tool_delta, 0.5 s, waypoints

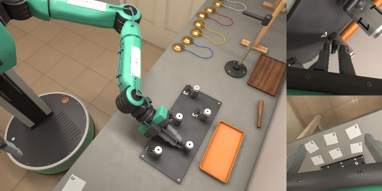R -337 454 75, 0 100 0, 70 0 72, 110. L 105 648 210, 73 52 -45, 65 -73 20, 17. Camera 694, 0 86 51, 100 1 0

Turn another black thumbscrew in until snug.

R499500500 L500500509500500545500
